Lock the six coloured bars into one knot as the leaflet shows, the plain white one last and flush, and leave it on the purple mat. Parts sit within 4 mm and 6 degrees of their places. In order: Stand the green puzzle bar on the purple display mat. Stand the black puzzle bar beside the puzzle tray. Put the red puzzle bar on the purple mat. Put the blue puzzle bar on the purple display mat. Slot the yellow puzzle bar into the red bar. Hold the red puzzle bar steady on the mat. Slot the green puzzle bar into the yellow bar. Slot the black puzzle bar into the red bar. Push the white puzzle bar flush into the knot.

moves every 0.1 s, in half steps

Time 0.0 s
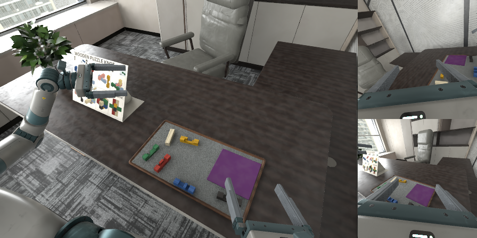C546 R539630308499532595597521493128e519684214 L440609412595521521517521404128e320658385

R498498499 L498498499
R498494499 L498494499
R498486499e502488501 L498486499e500490500
R496474498e500476500 L497474497e500476500
R497460497e497462501 L497460497e499462497
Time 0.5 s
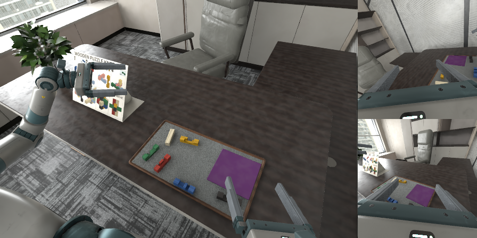C546 R540628308499532595597522493128e520682214 L440607412595521521517521404128e320656385

R497448497e500450500 L497448497e500452500
R499436497e509440500 L496438498e503442503
R498434499e513438499 L498434499e504440506
R498442499e506444501 L498442499e501446503
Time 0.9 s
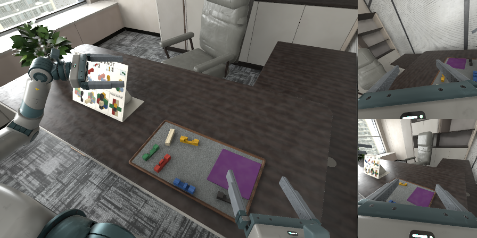C546 R540618308499532595597522493128e521673214 L440598411595521521517521404128e320646386

R498444499e504446502 L498444499e502448501
R496446498e500448500 L496446498e500448500
R496446498e499450502 L496448498e500450500
R496448498e499450502 L496448498e500450500
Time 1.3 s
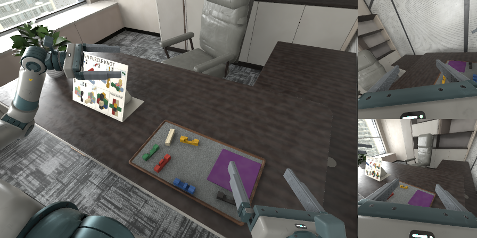C546 R539609308499533595597522493128e521663214 L440588412595521521517521404128e320637386

R498446499e499450502 L498448499e500450500
R498446499e500448500 L498446499e500448500
R498446499e500448500 L499446497e500448500
R497448497e500450500 L497448497e500450500
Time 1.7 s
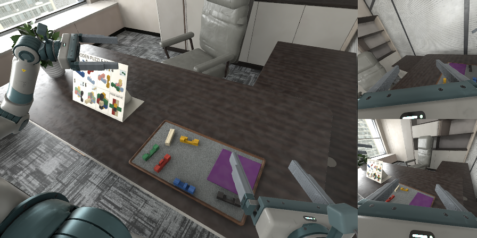C546 R540599308499532595597522493128e521654214 L440579412595521521517521404128e320628386

R497450497e499452502 L497450497e501452498
R497446497e502450501 L496448498e500450500
R498448499e500450500 L496448498e500452500
R498446499e502448501 L496446498e500450500
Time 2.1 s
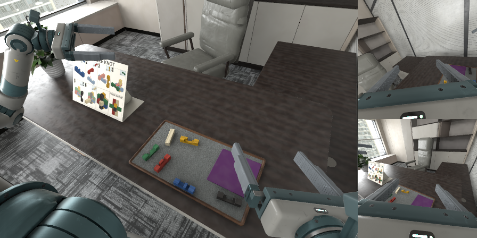C546 R540590308499532595597522493128e521645214 L440570411595521521517521404128e320619386

R498450499e497452501 L496450498e501452498
R496456498e490456502 L498456499e498456495
R496468498e488468501 L498470499e498468495
L496484498
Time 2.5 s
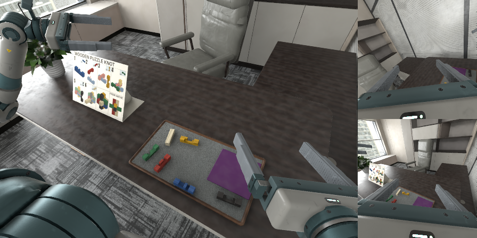C546 R540583308499532595597521493128e520637214 L440563412595521521517521404128e320611385

hold
hold
hold
hold
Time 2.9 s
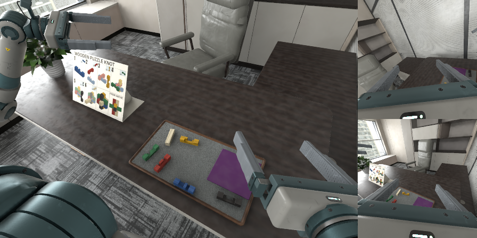C546 R540583308499533595597522493128e519637214 L440562412595521521517521404128e320611385

hold
B502497496
B507487483
B513473466
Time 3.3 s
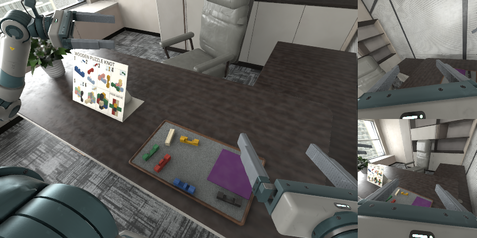C546 R543581304503533595597521490128e521637212 L446562411596521518514521403128e324610387

B519460450
L520500496 B522453441
B523452440
B520458448
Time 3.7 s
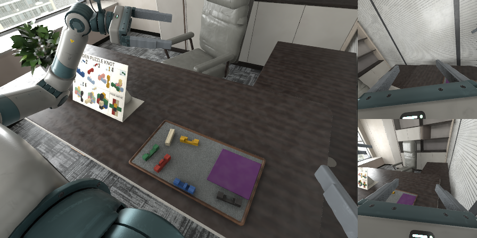C546 R573583282518533593594522474128e532637196 L495563403598522502497521402128e366611399

B514470462
B506486480
hold
hold
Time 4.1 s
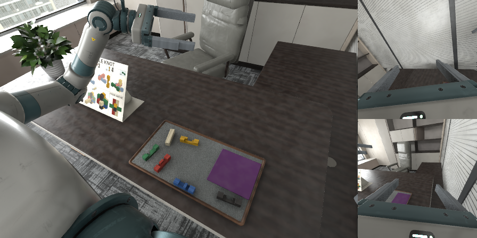C546 R578583273523532592593522470128e535637187 L507562398598521497492521403128e383610402

hold
L510500498
hold
hold
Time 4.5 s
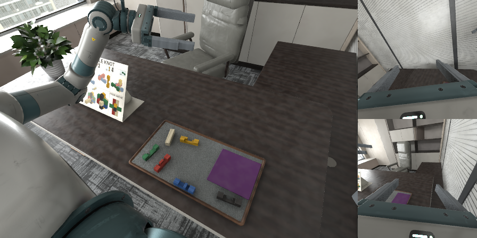C546 R578583274523533592593522469128e535637187 L507562399598521497492521402128e384610403

hold
hold
hold
hold
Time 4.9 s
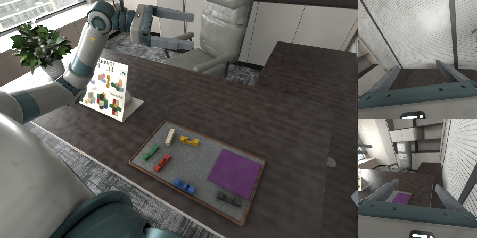C546 R578582274523532592593521469128e535637187 L507562399598521497493521402128e384610403

hold
R503500512497494497460
R509502533495486491460
R514506567490472483460
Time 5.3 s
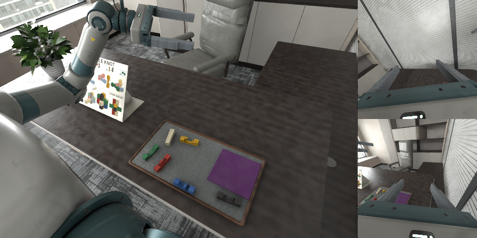C546 R579583277519534592595518474086e537636188 L507562398598521497493521402128e384610403

R515512594486462476460
R501522619485452469462
R484530629486448463500
R461538631487444457500
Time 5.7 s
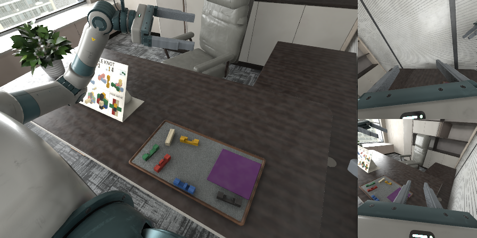C546 R579587298499540592600499502045e551630194 L507562399598521497493521402128e384610403

R443542628490444454500
R424548621491446452500
R414552615493448453500
R403554608495448452500
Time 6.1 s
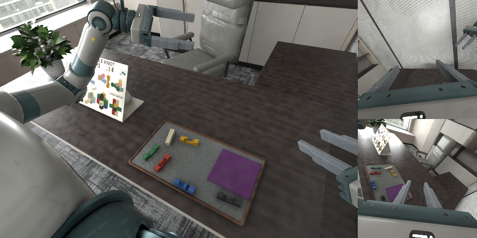C546 R568595317483547587592475531045e562624202 L507562399598521497493521402128e384610403

R400556602498448451500
R394558595498448451500
R390560589499450449500e544494592
R386562583499452449500e534506610
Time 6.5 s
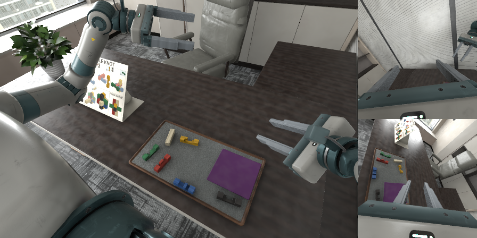C546 R548607336472556578563450559045e571621214 L507562399598521497493521402128e384610403

R383562579499452449500e521522628
R381564576499454449500
R378566572496454450500
R376568567496454450500
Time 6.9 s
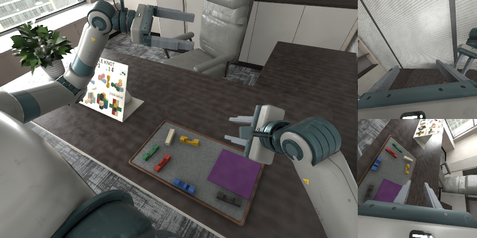C546 R528619349470566569527437573045e574625237 L507562399598521497493521402128e384610403

R376568563494456449500
R373570557494458449500
R373572553492458450500e445530662
R373574548489460451500
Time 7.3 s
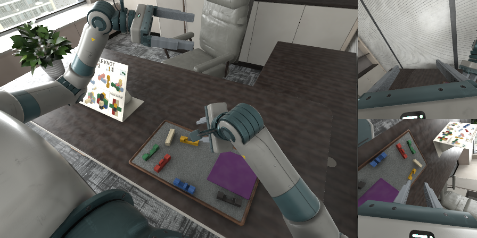C546 R506633360475577559488437577045e567631264 L507562399598521497493521402128e384610403

R375574545486462454500
R375578538483464455500
R375578534480464456500e436474653
R374582527478464457500e449436661
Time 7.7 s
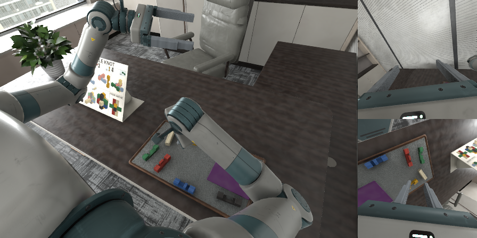C546 R484647367487588546455454576045e554632291 L507562399598521497493521402128e384610403

R376582523475466458500e454402670
R377588515469468462500e439388670
R381588510467472466500e412388662
R388586505466476469500e391424631
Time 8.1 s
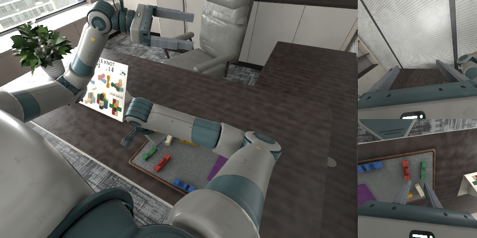C546 R462663370502596529432481571045e542615321 L506562399598521497493521402128e384610403

R401576501468480475500
R420560497472484483500
R444540497480490491500
R471520496490494498500
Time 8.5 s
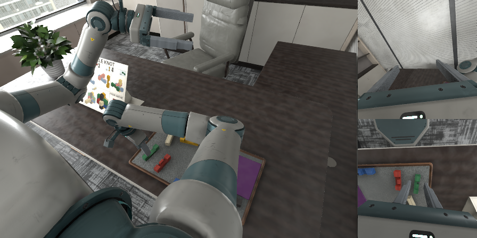C546 R449673370512598514425500566045e523610334 L506562399598521497493521402128e384610403

R488508497496498500500
R497500497
hold
hold
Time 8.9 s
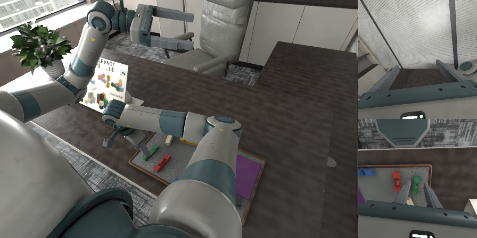C546 R448674370511599513425500566045e521611335 L506562399598521497493521402128e384610403

hold
hold
R502498496
hold
R500496496
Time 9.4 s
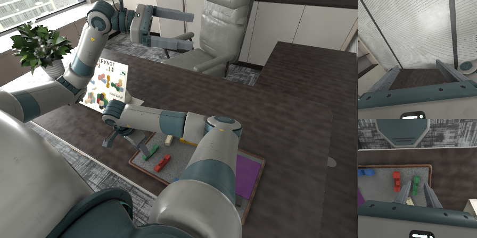C546 R448673370511599513425500566045e521611335 L506562399598521497493521402128e384610403

hold
hold
hold
R502504496
R502510496
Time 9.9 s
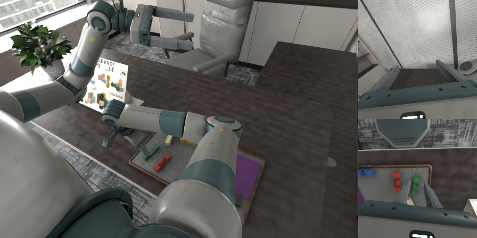C546 R448673370511599513425500566045e521611335 L506562399598521497493521402128e384610403

R504522495500498500500
R506530496
R506536496
R505538498
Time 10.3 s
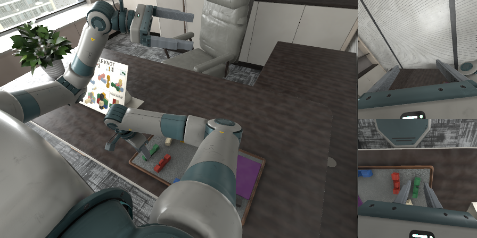C546 R449678369511599513424500565045e522613333 L506562399598521497493521402128e384610403

R504536500
R504532500
R503524499502498501500
R503516499
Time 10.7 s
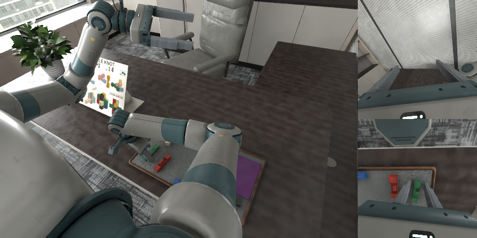C546 R450684370511599513424500565045e522615332 L506562399598521497493521402128e384610403

R503508499
hold
hold
hold
R499498497500500500460
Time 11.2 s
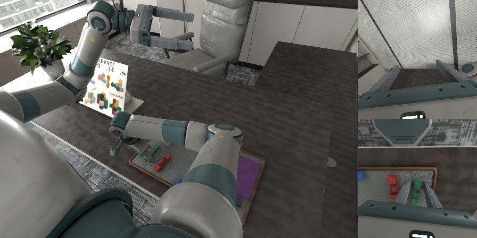C546 R450686370511598513424500565045e522615331 L506562399598521497493521402128e384610403

R499498497500500500460
R499498497500500500460
R501498498500500500490
R501496498500500500490
R503490497502502501490
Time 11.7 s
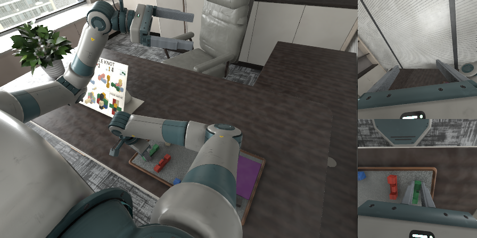C546 R450686370511599513424500565021e522615332 L506562399598521497493521402128e384610403

R505480498505506504500e512504492
R516466498510514511500
R529452500517526521500
R549442502526540534500
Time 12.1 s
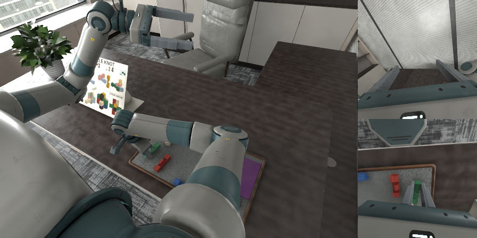C546 R452681370506598518429492570021e527616329 L506562399598521497493521402128e384610403

R566440505532552547500
R578444507534558557500
R586450508532560565500
R592458510529558568500
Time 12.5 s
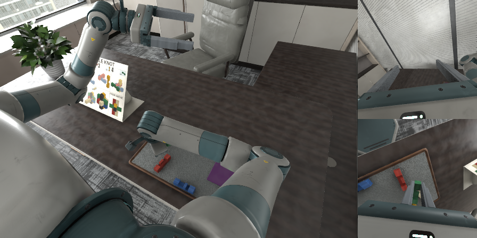C546 R464671372485592537463460584021e549622309 L507562399598521497492521402128e384610403

R596466510525556572500
R598472511518552576500
R600478512517548580500
R600482512512544582500
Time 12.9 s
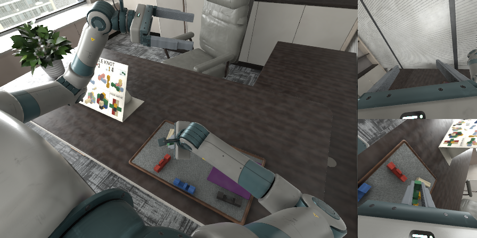C546 R481666374462575555512446583021e566628278 L506562399598521497492521402128e384610403

R598486511509540583500
R585488510507532573500
R570492510503524561500e535470432
R558494508501518551500
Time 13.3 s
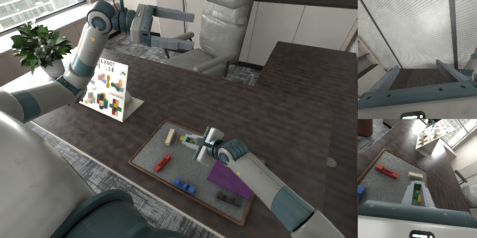C546 R496664376445552566551458575021e573626257 L507562399598521497492521402128e384610403

R554496507499516546500e518480471
R554498507498512543500e496510470
R554498507499510541500e472538465
R550500507499508541500e455558469
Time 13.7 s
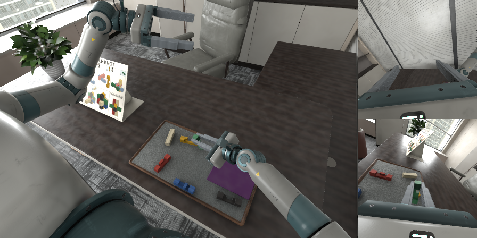C546 R506664378439537570566475571021e574625251 L507562399598521497492521402128e384610403

R550498507499508541500e448562474
R562504508497506540500e447558487
R577508508498504539500e453550501
R576514508499504530500e465536510
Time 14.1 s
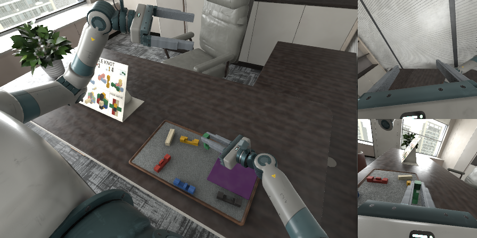C546 R517665379434523571572494569021e565635247 L507562399598521497492521402128e384610403

R558518506500502520500
R531516503
R513514501
hold
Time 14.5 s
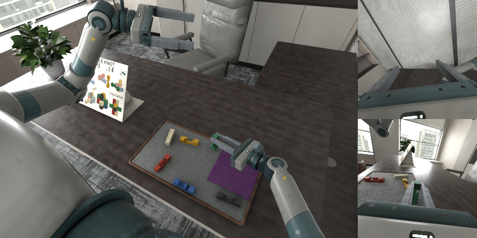C546 R525668380432517572573500568021e562638249 L507562399598521497493521402128e384610403

hold
hold
hold
R498498499500500500500
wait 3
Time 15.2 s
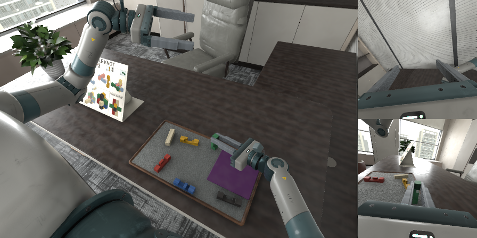C546 R525668380433517572573500568021e562638249 L507562399598521497492521402128e384610403

R498498499500500500515
hold
hold
hold
R499496497
